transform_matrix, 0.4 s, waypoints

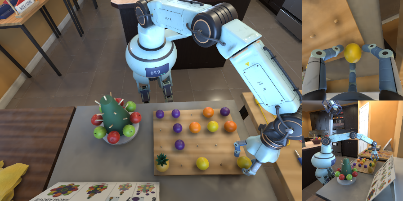R 657 181 812, 12 -16 -98, 94 33 6, 53, tips 0 -34 147, 30 18 147, -30 17 147. Base. Camera 721 -166 1426, -60 10 -80, 25 97 -7
matrix: -0.313 0.943 0.115 0.657 0.930 0.329 -0.165 0.181 -0.193 0.056 -0.980 0.812; gripper: 0.053; thumb: 0.000 -0.034 0.147; index: 0.030 0.018 0.147; middle: -0.030 0.017 0.147
base: 0.000 0.000 0.000

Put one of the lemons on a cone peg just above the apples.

matrix: -0.316 0.941 0.120 0.657 0.926 0.333 -0.176 0.182 -0.206 0.056 -0.977 0.812; gripper: 0.037; thumb: 0.000 -0.028 0.145; index: 0.021 0.012 0.144; middle: -0.021 0.012 0.144
